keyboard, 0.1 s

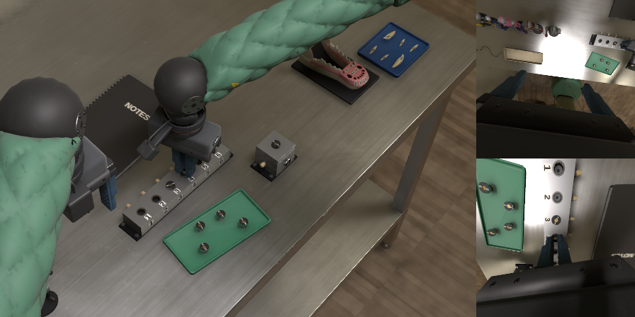R -51 1100 799, 0 100 0, -90 0 43, 9. L -177 840 515, 0 100 0, 72 0 70, 110. Camera 1147, 3 80 60, 100 -4 0

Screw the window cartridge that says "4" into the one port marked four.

R> a1 r2 e6 L> s1
